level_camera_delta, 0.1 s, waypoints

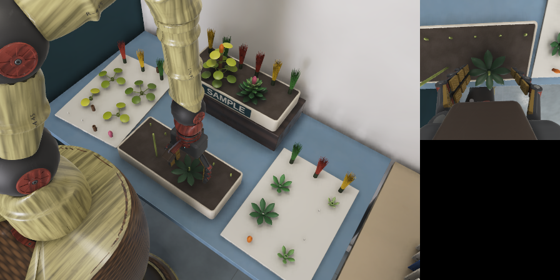R -30 941 556, 0 100 -1, 82 0 -58, 104. Base. Camera 1053, 3 82 58, 100 -3 0

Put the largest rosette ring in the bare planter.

R500515500500500500496 B500501500
